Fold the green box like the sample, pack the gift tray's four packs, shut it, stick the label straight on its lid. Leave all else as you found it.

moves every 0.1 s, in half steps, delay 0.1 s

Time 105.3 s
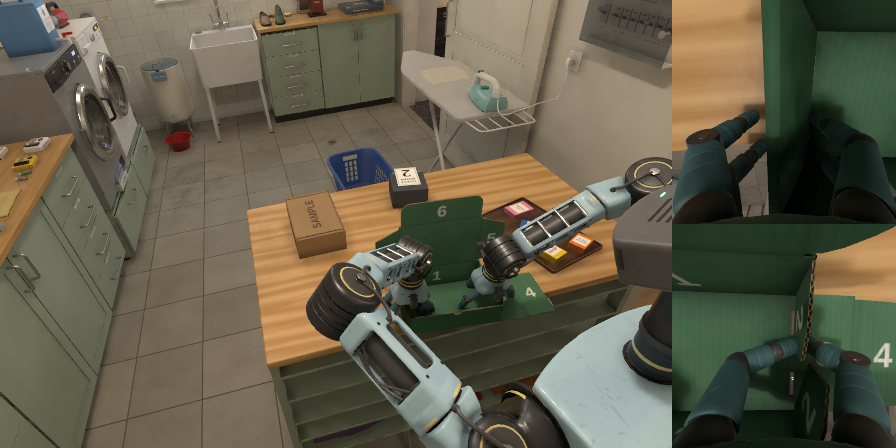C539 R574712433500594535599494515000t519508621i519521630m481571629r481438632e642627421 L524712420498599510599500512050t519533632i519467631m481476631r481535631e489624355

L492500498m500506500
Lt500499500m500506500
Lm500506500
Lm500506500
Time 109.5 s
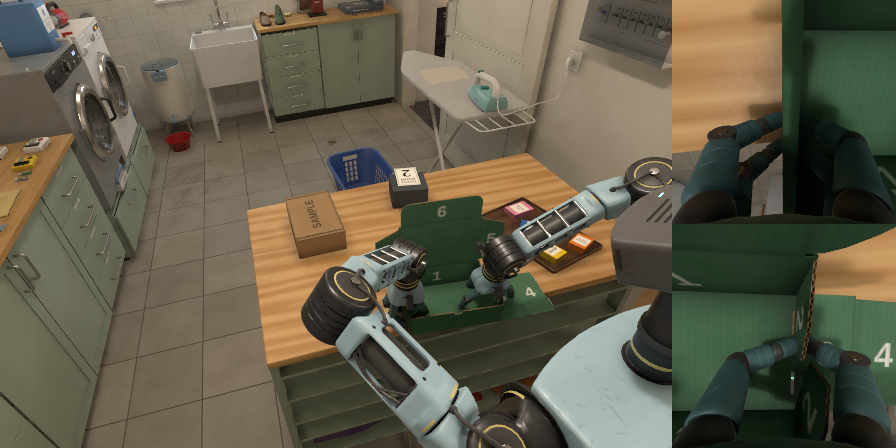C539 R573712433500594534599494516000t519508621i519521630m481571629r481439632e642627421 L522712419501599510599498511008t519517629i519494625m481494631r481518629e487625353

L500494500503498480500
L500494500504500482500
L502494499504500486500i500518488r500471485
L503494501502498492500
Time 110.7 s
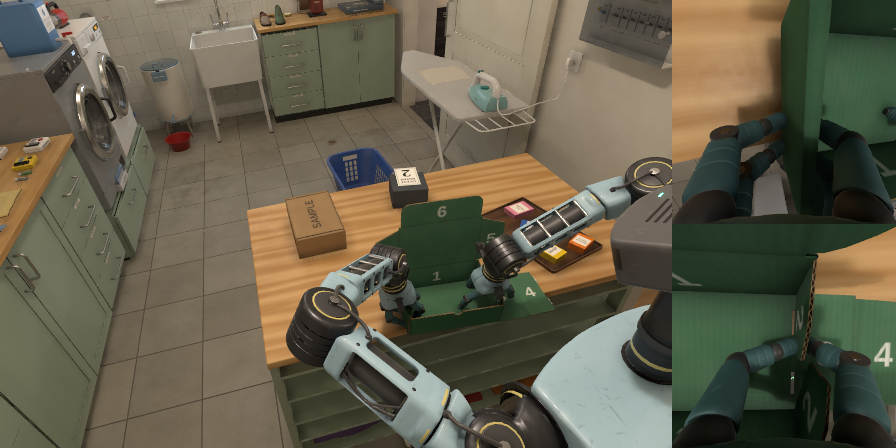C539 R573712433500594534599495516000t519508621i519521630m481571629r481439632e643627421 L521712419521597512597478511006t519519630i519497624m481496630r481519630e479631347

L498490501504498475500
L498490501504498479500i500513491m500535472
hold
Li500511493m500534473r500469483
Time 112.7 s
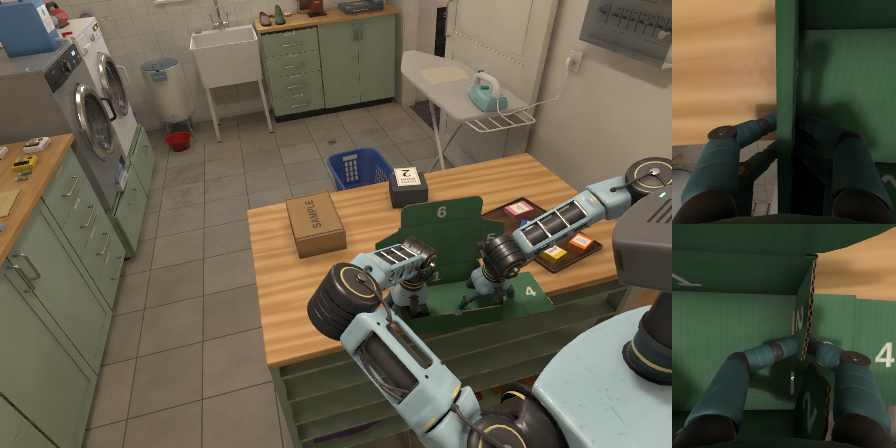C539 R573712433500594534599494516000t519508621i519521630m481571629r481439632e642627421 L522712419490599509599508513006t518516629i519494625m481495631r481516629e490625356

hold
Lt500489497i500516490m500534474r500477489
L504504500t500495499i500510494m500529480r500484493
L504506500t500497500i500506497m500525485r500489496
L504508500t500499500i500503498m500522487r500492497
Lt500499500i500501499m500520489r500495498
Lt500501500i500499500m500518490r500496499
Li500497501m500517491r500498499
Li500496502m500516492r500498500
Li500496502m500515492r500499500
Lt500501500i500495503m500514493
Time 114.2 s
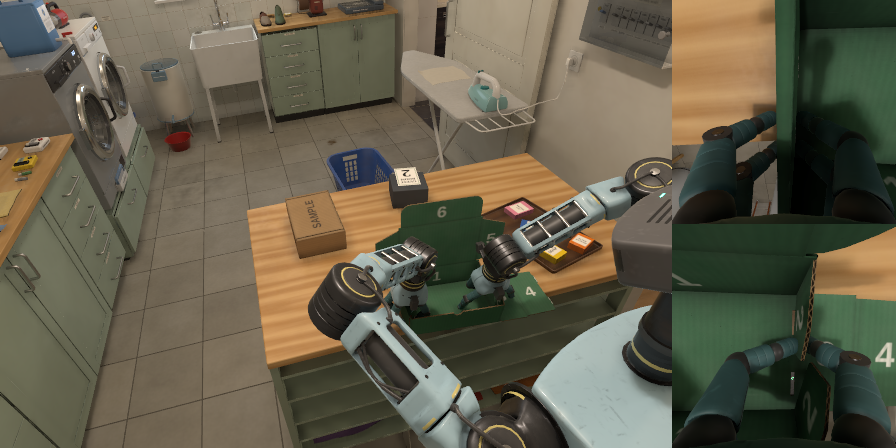C539 R573712433500594534599494516000t519508621i519521630m481571629r481439632e642627421 L522712419490599509599509513018t518520630i519486628m481495631r481519629e490625356

L504504500501500502500t500492497i500508497m500519490r500488496
L503504501499498507500t500484493i500521489m500530479r500476488
L502502499499498510500t500481491i500526485m500536473r500470484
L500500500500498512500i500518489m500536472
L500500500500498509500i500516490
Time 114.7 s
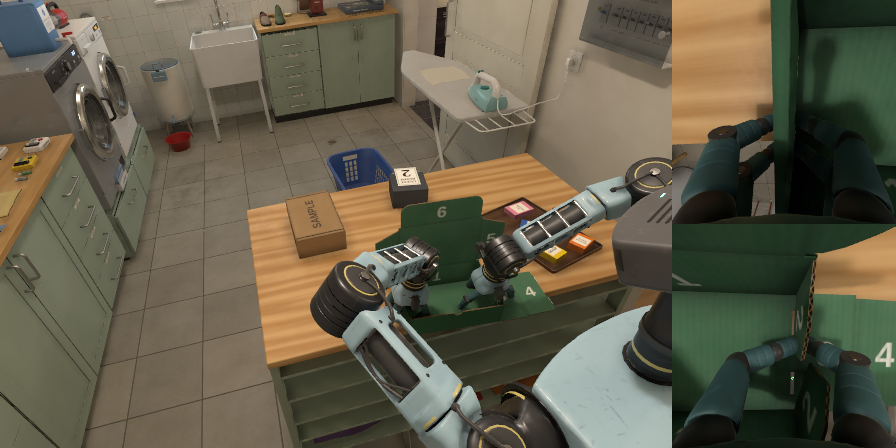C539 R574712433500594534599494516000t519508621i519521630m481571629r481439632e642627421 L522712419487599508598512513006t518516628i519494625m481495631r481517628e491625357

Lt500484493
hold
hold
L497498499502500495500
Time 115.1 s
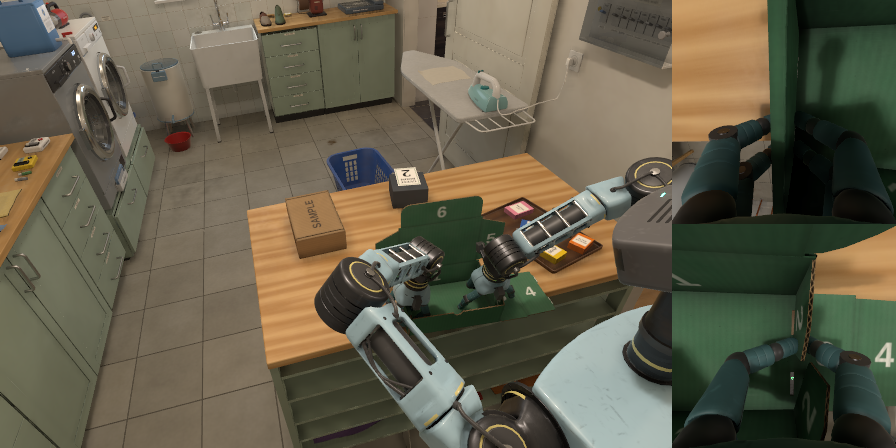C539 R574712433500594534599494516000t519508621i519521630m481571629r481438632e642627421 L522712419484598508598515513005t518516628i519494625m481496630r481516628e492624358

L495498498504500482500
L493496499505502472500
L490494499506502465500
L489492497506502462500
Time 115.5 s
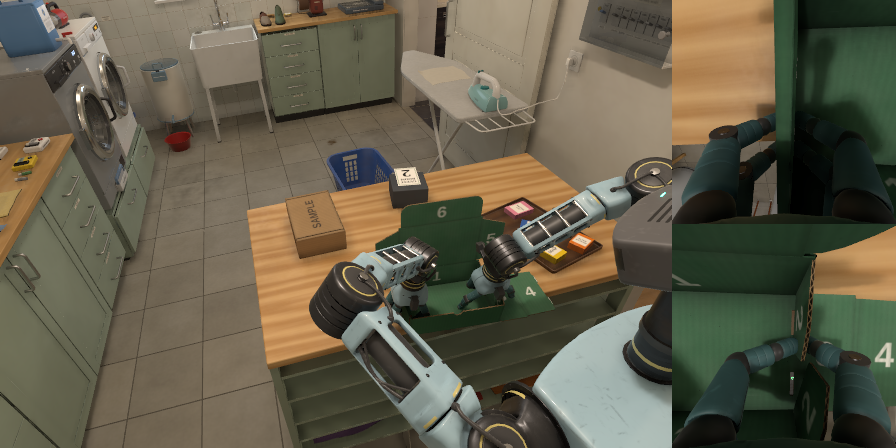C539 R574712433500594534599494516000t519508621i519521630m481571629r481438632e642627421 L521712419493599509599506512004t518515628i519495625m481497630r481516628e487626354

L487492498506502462500i500513492
L487490498506502462500
L487490498506502462500
L488490500505502468500i500511494m500532475r500471483
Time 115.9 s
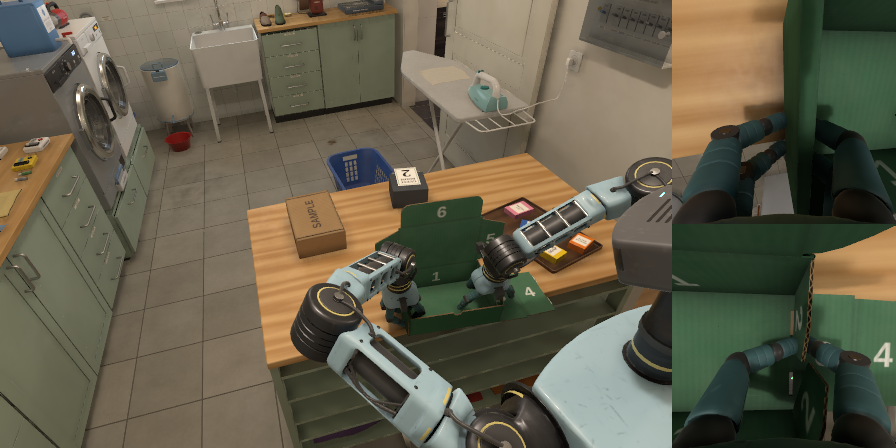C539 R574712432500594534599495516000t519508621i519521630m481571629r481437631e642627421 L520712419514598511598485509003t518516629i519497624m481498629r481517629e480632348

L491490500503500477500
Lt500482491i500509495r500469482
hold
hold
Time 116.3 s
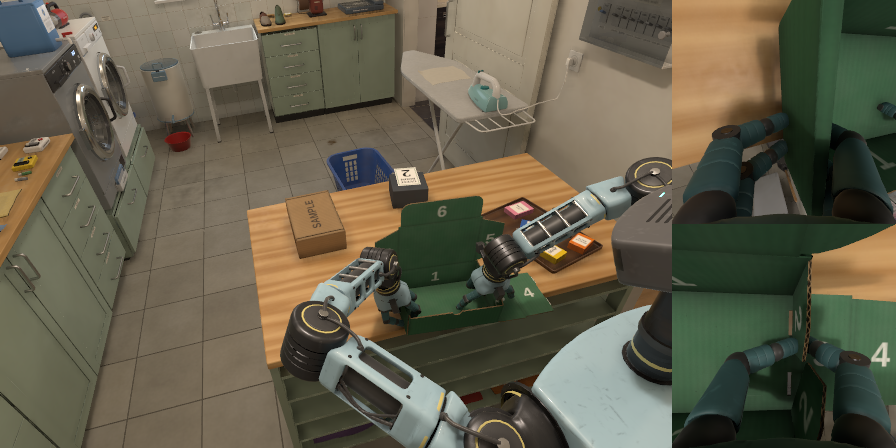C539 R573712432499594534599495516000t519508621i519521630m481571629r481435631e643627421 L520712418525596512596474508003t518517629i519498624m481498629r481518630e477634345

hold
L500494500500496509500
L501496502498494522500i500508496m500531476r500469481
L503496501497494531500
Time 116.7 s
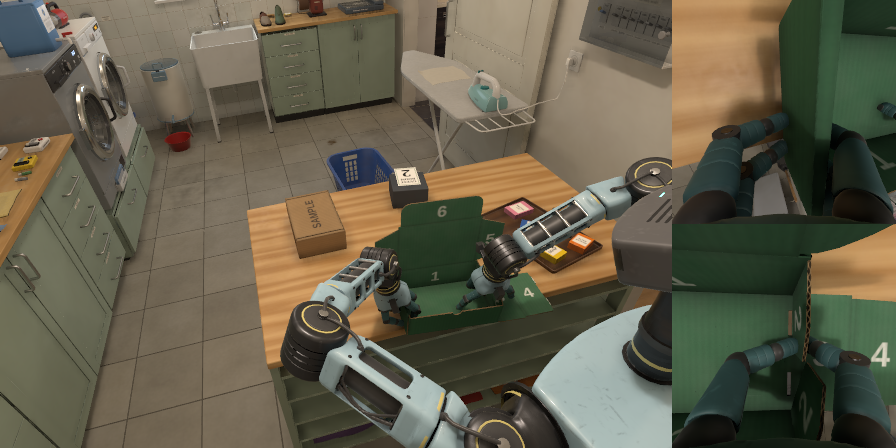C539 R573712432500594534599495516000t519508621i519521630m481571629r481435630e642627421 L519712418521597512597478509003t518517629i519498624m481498629r481518630e478633346

L504498503497494536500e541460537
L505498502498494538500
L505500502496494539500
L505500502496494539500
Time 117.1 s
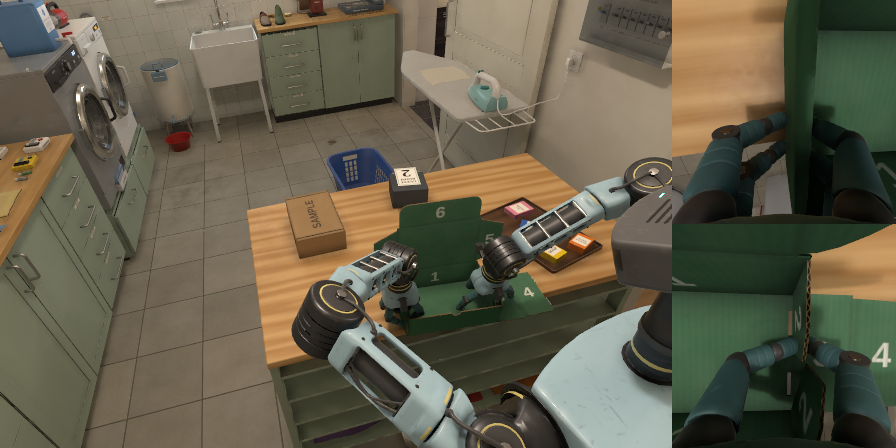C539 R573712432500594535599494516000t519508621i519521630m481571629r481435630e642627421 L520712419503599511599496511004t518516628i519496625m481498630r481516629e483628350

L505500502495494537500i500511493m500533474
L503500501498494526500
L501500502499496514500t500485493i500513492m500533474r500472483
hold
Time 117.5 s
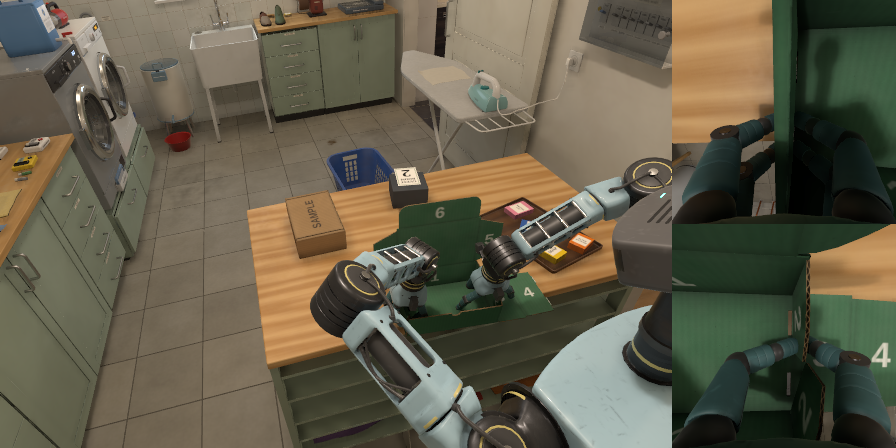C539 R573712432501594535599494515000t519508621i519521630m481571629r481434630e642627421 L520712419485598509598514513004t518515628i519495626m481497630r481515628e491624356

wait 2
L500502500t500487495i500511494m500531477r500476487
L500504500t500492498i500504498m500526483r500482492
L500506500t500496499i500499500m500521487r500487495
Lt500498500i500496501m500518489r500491496
Lt500499500i500495501m500516491r500493497
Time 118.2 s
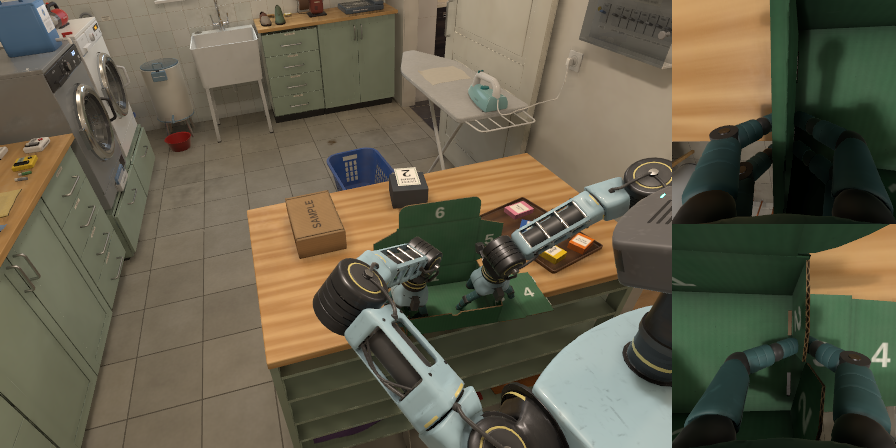C539 R573712432501594535599494515000t519508621i519521630m481571629r481434630e642627421 L520712419483598509598516513007t518516628i519493626m481496631r481516628e492624357

Lt500501501i500495502m500515492r500495498
Lt500501501i500496501m500513493r500496499
Lt500501501i500497501r500497500
L500506500m500512494r500498499
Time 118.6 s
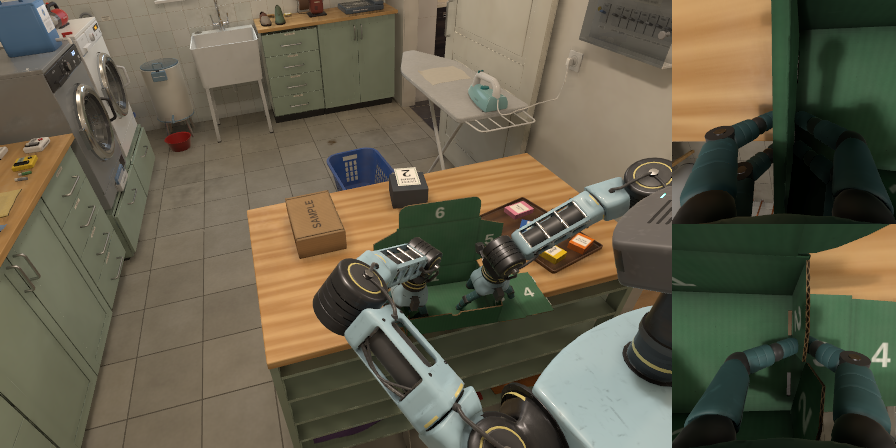C539 R573712432501594535599494515000t519508621i519521630m481571629r481434630e642628421 L520712419483598508598516513014t518518630i519488628m481496630r481517628e492624357

Li500498501m500511495r500498500
Lm500510495
hold
Lt500500499i500498500
Lm500509496
Rt500506496i500488496r500502500 Lt500494498i500508497m500517491r500488496
Rt500500499i500499500r500499500 Lt500485494i500521489m500528480r500476488
Rt500498500i500502500r500498500 Lt500481492i500526485m500533474r500470484
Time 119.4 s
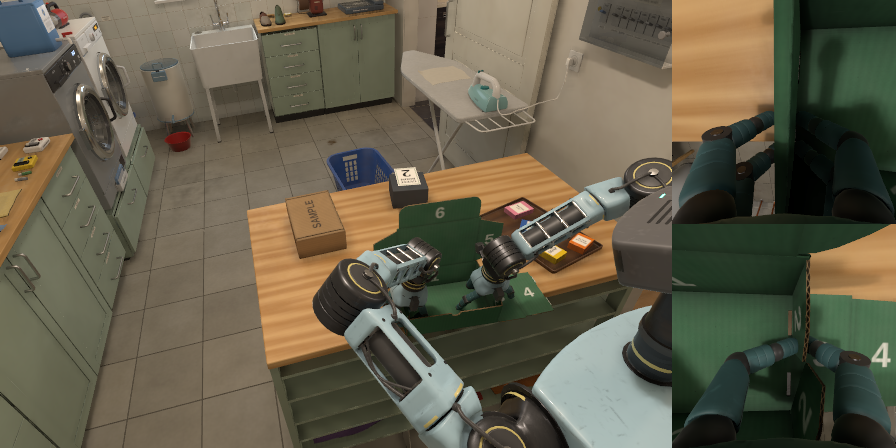C539 R573712432501594535599494515000t519508621i519521630m481571629r481434630e642628421 L520713419483598508598516514016t518518629i519486628m481497630r481518629e492624357

Rt500496501i500504500 Li500519488m500534473
Rt500481505i500515500m500499500 Lt500484493i500515492
Rt500467508i500517500m500497501r500502501 Li500515491
Rt500466509i500513501m500496502r500502502
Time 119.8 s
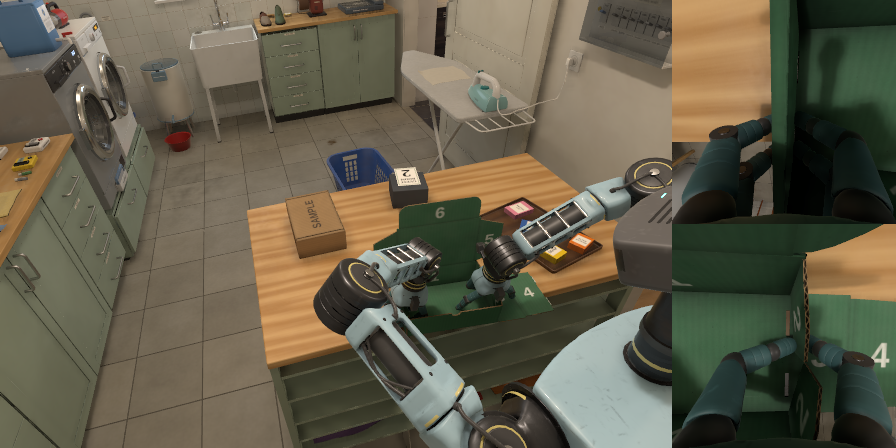C539 R574712433501594535599494515017t519496624i519529631m481570629r481432630e642628421 L520713419483598508598516513004t518516628i519495625m481497630r481516628e492624357

Rt500473505m500496502r500503502
Rt500484502m500494501
Rm500492501r500503502
R500494496t500496500m500491500r500504502
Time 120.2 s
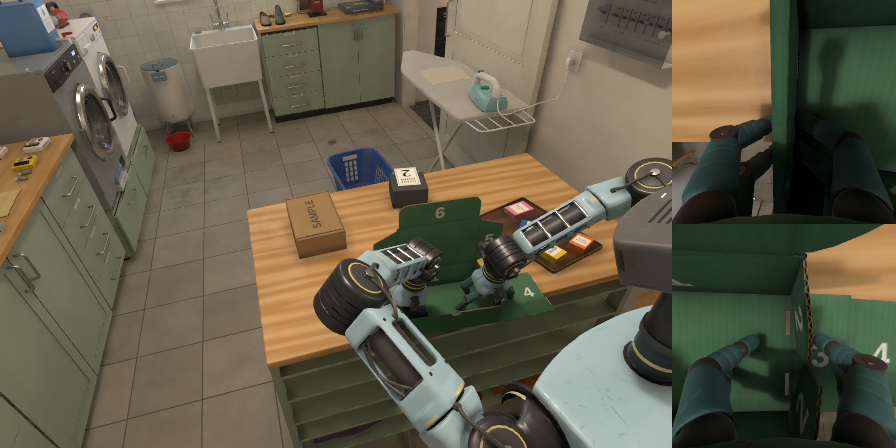C539 R574712433500594535599494515057t518465631i519539631m481566631r481432630e642628421 L520713419483598508598516513004t518516628i519495625m481497630r481516628e492624357

R501460493m500490500
R501424490502498492500m500490500
R501398490m500490500r500502500
R503388489m500490500r500499499
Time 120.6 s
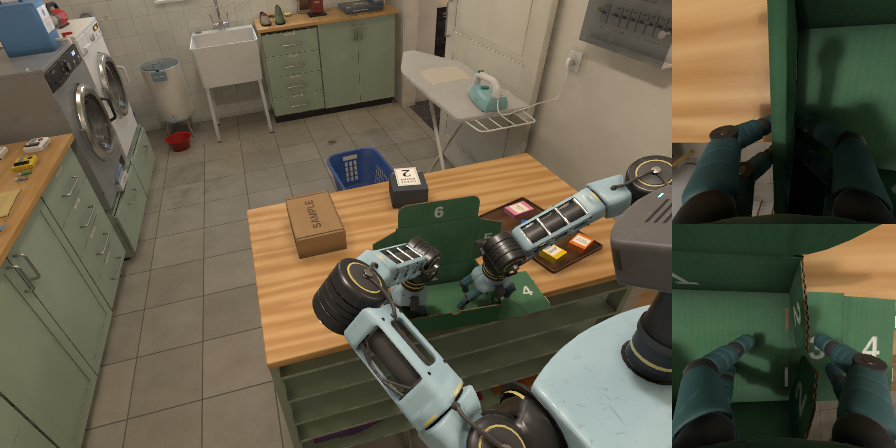C539 R574705432503594535598491516061t518461631i519539631m481553631r481436632e643623420 L520713419483598508598516513004t518515628i519495625m481497630r481516628e492624357

R502386487m500490500e518450479
R504406486m500490500r500501499 L500504500
R504440482r500505500 L499504507
R504472482r500508500 L499504514
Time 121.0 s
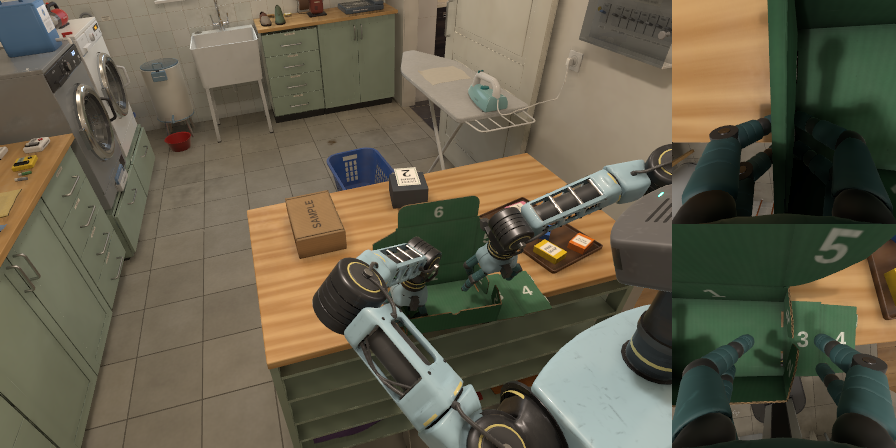C539 R574690430503593535598491516061t518461631i519539631m481543631r481435631e646618417 L520713419483598508598516514004t518515628i519495625m481497630r481516628e492624357

R503490480r500509500 L497504520
R503498480r500510500 L498504522
R503500477r500510500 L498504522
R503500480r500510500 L498504517
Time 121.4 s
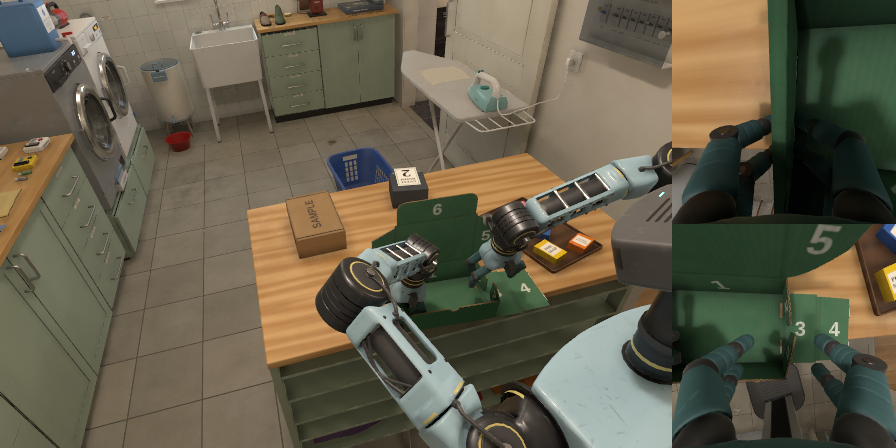C539 R575686427503593535598490516061t518461631i519539631m481540631r481445632e646616416 L520713422483598508598516514004t518515628i519495625m481497630r481516628e493625359

Rr500510500
Rr500510500
hold
hold
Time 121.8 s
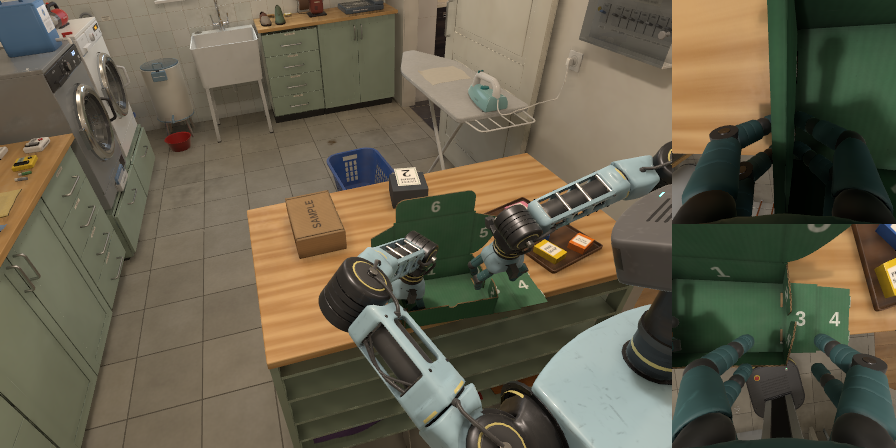C539 R575686425503593535598490516061t518461631i519539631m481539631r481458632e646615416 L519713424483598508598516514004t518515628i519495625m481497630r481516628e494626360

hold
hold
Lt500485493i500516490m500534472
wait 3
R483500486498508513500 L499504498498500492500t500490497i500509495m500528480r500480491
R466500476495518528500 L499504498496500481500t500495498i500503498m500523485r500486494
R451498466492526539500 L499504498494498473500t500498500i500499501m500519489r500490497
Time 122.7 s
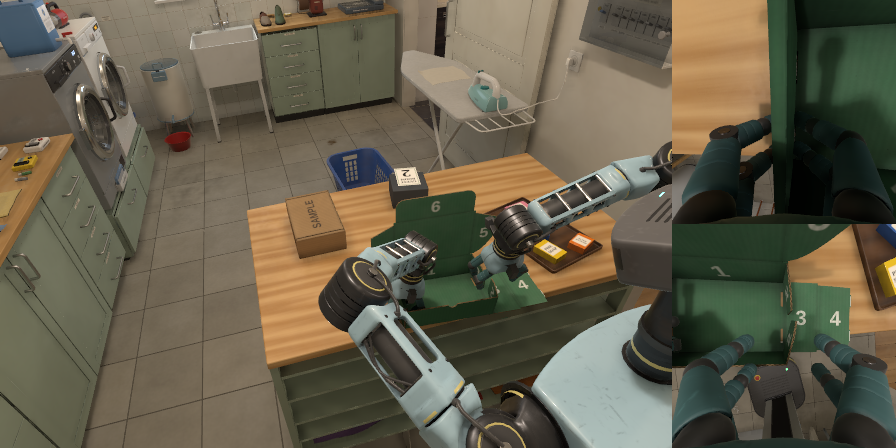C539 R574686424501594535599493514061t518461631i519539631m481539631r481460632e646616416 L519713425485599508598514513005t518516628i519495625m481497630r481516628e493627359

R447498463490528544500 L496506497495498471500t500499500i500496501m500516491r500493498
R446498461490528544500 L497506499494498469500t500501500i500494502m500514492r500495498
R446498461491528546500 L498506497493498472500t500501501i500493503m500511494r500496499
R445496460491528546500e495506503 L499504498495498478500t500502501i500494503m500510496r500496499
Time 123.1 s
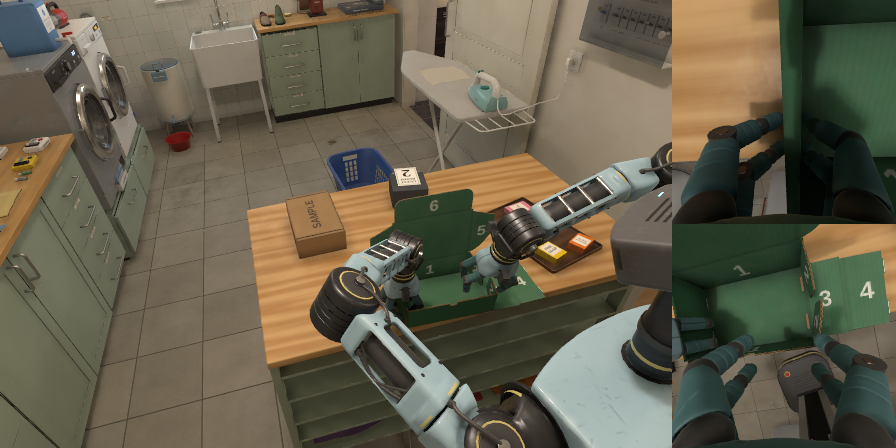C539 R565686419484594532599517498061t518461631i519539631m481539631r481460632e646617417 L519713425501600504599499514011t518518629i519491626m481498629r481519629e488631357

R445498460491528546500e492504502 Li500495502m500507497r500496499
R445498460490528544500 Lm500506498
R447498459490528544500 Lm500505498
R446498461489528545500 Li500498501m500504498
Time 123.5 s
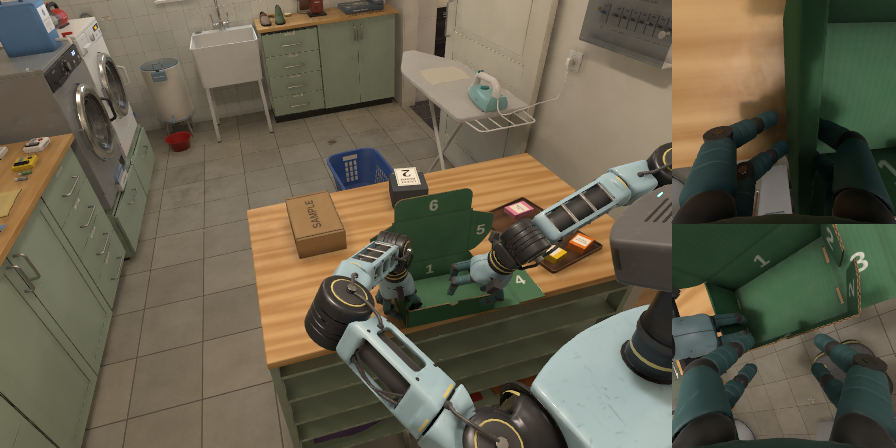C539 R555686412466589532590540482061t518461631i519539631m481539631r481460632e644618417 L519713425508600503599492515018t518520630i519485629m481499630r481520630e487633356

R446498461490528547500 Lr500496499
R445498460491528546500 Li500498500
R448498460490528544500 Lt500501500
R463498470492520532500 Lm500504498
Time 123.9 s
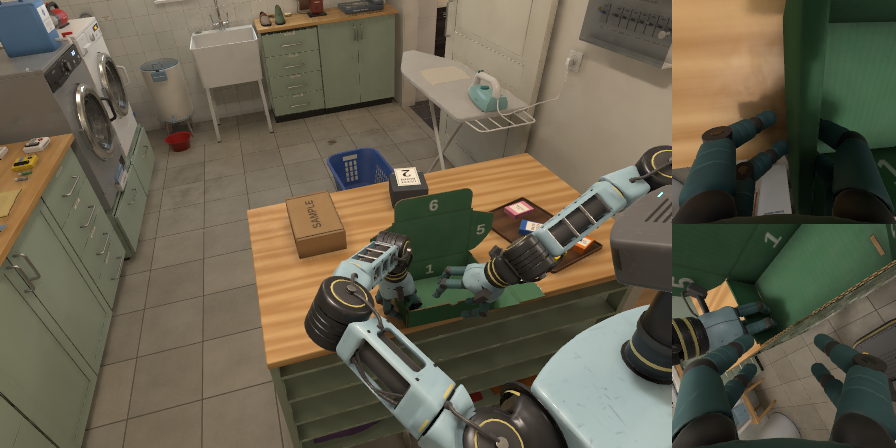C539 R546685407450580534573560466061t518461631i519539631m481539631r481460632e639621419 L519713425508600502599492515020t518520630i519484629m481498629r481520630e487633356

Lt500500499m500505498r500498500
hold
R500500496 Lt500499500
R503500496501500502500
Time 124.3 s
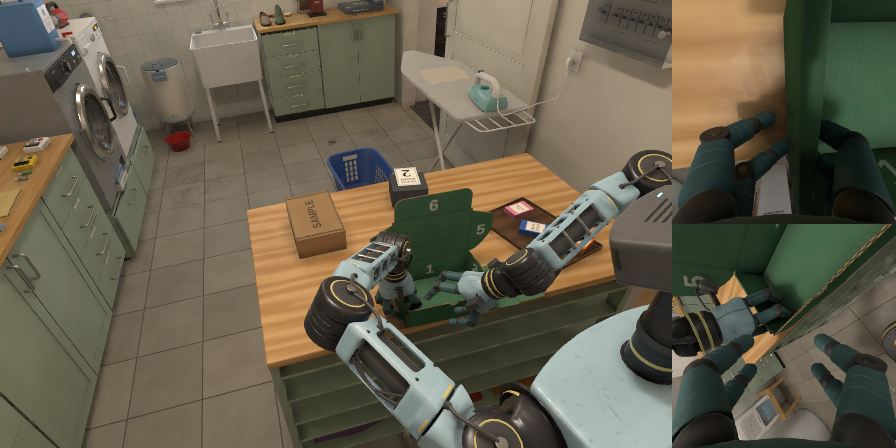C539 R542685404445575536564566460061t518461631i519539631m481539631r481460632e637622419 L519713425508600502599491515021t518520629i519483629m481499629r481521630e487633356

Lr500497499
hold
hold
R487516505500498500500
